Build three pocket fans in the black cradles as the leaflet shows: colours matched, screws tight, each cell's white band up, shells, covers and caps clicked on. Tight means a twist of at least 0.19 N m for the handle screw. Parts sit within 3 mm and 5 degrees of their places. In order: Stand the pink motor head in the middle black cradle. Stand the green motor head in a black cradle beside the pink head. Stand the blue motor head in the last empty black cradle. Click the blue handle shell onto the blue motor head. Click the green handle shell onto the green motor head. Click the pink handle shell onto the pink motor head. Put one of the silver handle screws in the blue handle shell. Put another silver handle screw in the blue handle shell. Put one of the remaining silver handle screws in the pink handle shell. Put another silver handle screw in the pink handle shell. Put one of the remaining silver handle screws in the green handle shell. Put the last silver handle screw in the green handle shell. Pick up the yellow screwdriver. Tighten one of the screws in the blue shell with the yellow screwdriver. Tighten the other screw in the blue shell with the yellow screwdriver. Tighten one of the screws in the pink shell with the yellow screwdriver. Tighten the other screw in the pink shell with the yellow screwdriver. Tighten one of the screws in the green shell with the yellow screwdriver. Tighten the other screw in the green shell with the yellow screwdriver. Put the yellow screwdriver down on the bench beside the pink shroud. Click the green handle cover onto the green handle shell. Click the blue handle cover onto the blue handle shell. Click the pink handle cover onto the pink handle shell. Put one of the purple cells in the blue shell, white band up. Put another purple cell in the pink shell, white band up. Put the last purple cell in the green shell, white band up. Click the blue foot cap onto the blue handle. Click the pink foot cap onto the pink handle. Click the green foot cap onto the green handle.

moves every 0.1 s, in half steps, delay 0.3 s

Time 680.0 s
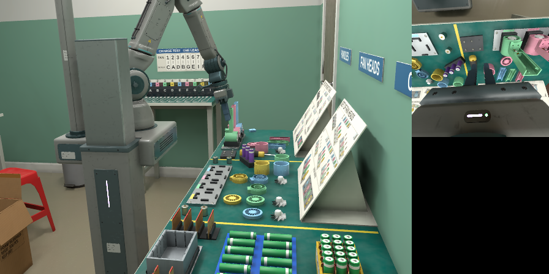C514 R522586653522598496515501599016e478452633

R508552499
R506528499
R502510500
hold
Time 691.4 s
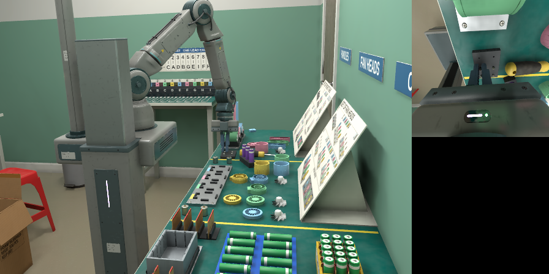C514 R517612648496597477599501485006e495472647

R500416500504478499500
R500404500504470501500
R502398502504462501500
R502400512504456501500
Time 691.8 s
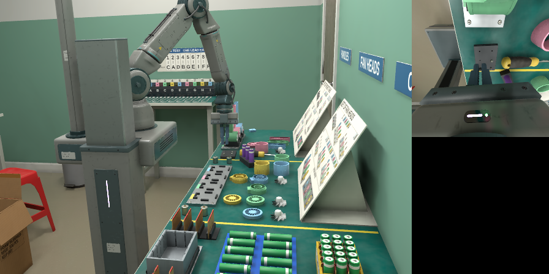C514 R517600648498598478600500494006e488462641

R501404522504454501500
R502416542502452502500
R501432563502450502500
R499454581502450502500
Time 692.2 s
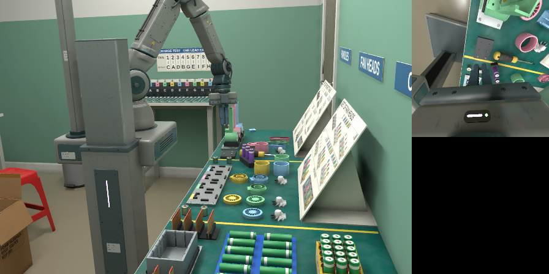C514 R517579651504598482597501525006e475450629

R501472591502450500500
R501488595502450498500
R500496597502448498500
R500500597500450498500
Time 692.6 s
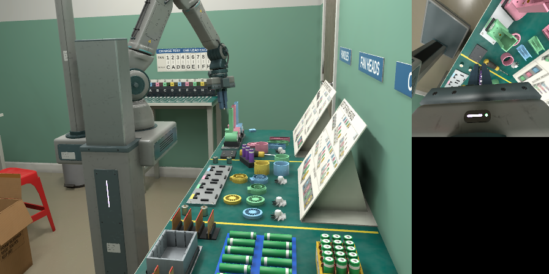C514 R518568666509599485582501557006e471448629

R498504599499450496500
R500512601499452496500
R500522597499454496500
R499544579497460496500
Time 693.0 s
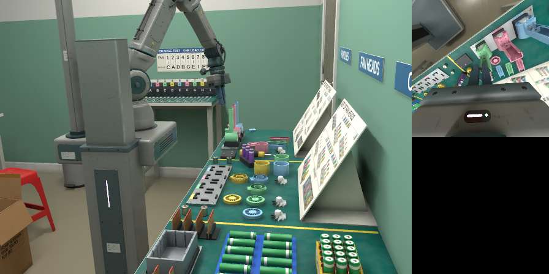C514 R517568686515598490556500583006e474452636

R500566555497464494500e533544548
R506578527499472496500e534542540
R513576506502480498500e531538530
R520564495
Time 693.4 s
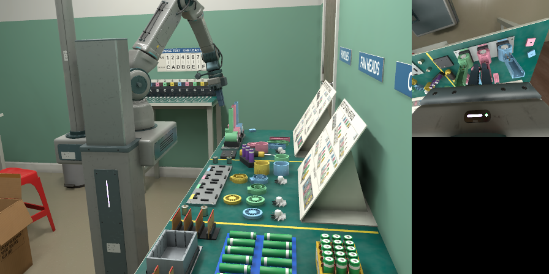C514 R517577703520598493528501596006e480460647

R523548493
R518526495
hold
hold
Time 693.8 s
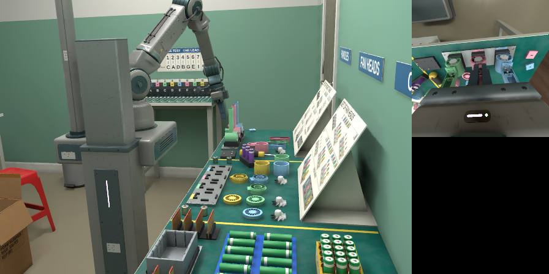C514 R521590703522598495520501598006e486467652

hold
R510502499
R518504495498500498500
R520504495
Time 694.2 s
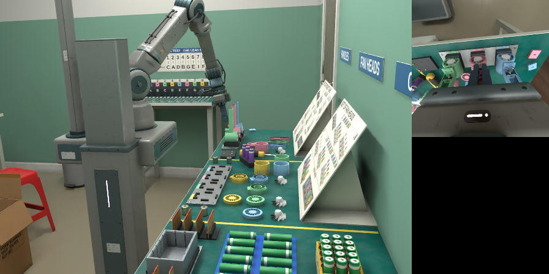C514 R522592703522598495520500598006e487468652

R514504498
R508504499
R504506499
R500506500
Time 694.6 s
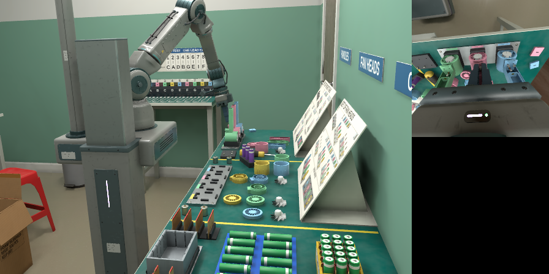C514 R525592702522597494520501598006e488469653

R500506500
R500506500
R500506500
hold
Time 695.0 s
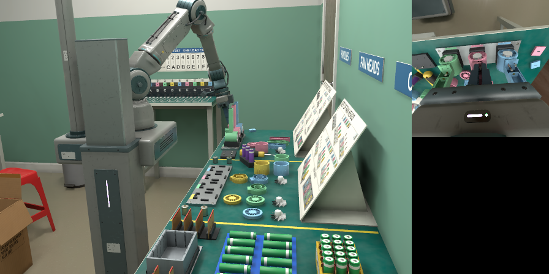C514 R526594702522597494520501598006e489470653

R498502500
hold
hold
hold
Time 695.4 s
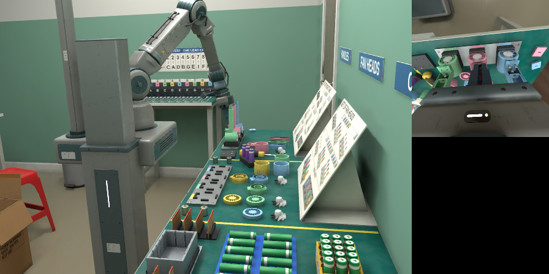C514 R526595702522597494520501598006e489470653

R500500500500498500510
R500500500500498500507
hold
hold
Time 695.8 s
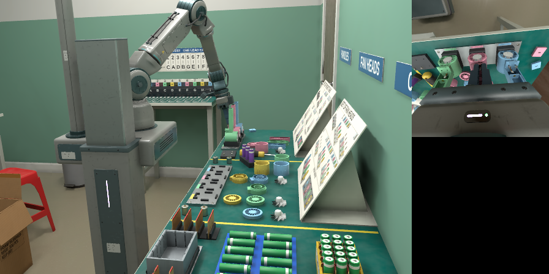C514 R526595702522597494519501598014e489470654

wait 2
R492480501500500500503
R484458502
R484430502
R490410499
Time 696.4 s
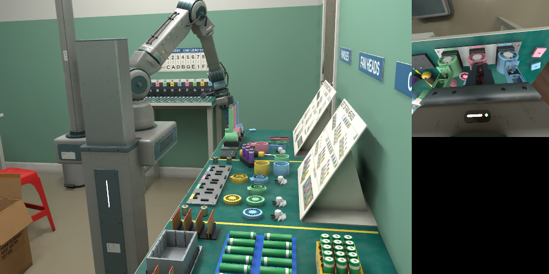C514 R525594703522597494519501598013e488470653

R494394489
R498392470
R497412438500498502500
R497442406
